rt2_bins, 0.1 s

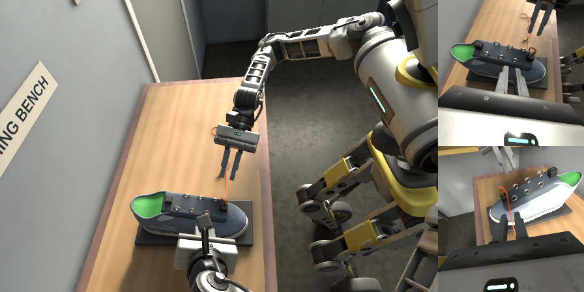R 449 29 129, 36 81 -46, 93 -30 20, 15. L 510 174 154, 13 -78 -61, -94 10 -33, 12. Base. Camera 412 414 740, 7 -62 -78, -99 5 -13

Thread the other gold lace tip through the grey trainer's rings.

0 128 111 120 122 142 104 219 128 128 128 128 128 128 226 128 128 128
